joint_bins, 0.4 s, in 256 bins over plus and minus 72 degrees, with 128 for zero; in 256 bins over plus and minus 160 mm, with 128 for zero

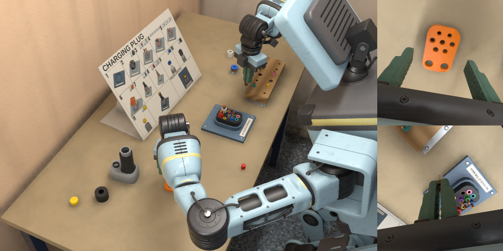R joints 129 32 -88 107 -79 95 9, 464 -119 142, 0 -1 -100, -92 40 0, 5. L joints 106 56 -76 105 -96 95 -27, 502 307 46, 0 -1 -100, 96 27 0, 76. Torso joints 386. Base. Camera 42 989 1091, 36 -60 -71, -86 -52 0

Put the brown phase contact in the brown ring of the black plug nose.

126 109 127 119 126 125 138 0 128 128 128 128 128 128 128 175 128 128 128 128
